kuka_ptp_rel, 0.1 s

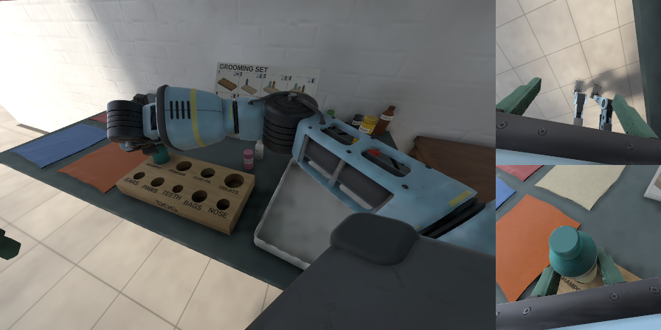R joints 128 11 -93 71 -131 76 -103, 742 -65 105, 71 -15 -69, -20 -98 1, 51. L joints 151 46 -96 109 -68 97 -117, 472 214 180, 0 0 -100, 0 -100 0, 110. Torso joints 295. Base. Head -35 41. Camera 217 -49 404, 61 -44 -66, -58 -81 0

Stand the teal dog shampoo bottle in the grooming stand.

R: PTP_REL {A1 -0.19, A2 -0.01, A3 -0.11, A4 0.06, A5 -0.18, A6 -0.10, A7 0.20}
R: GRIP(47.2)
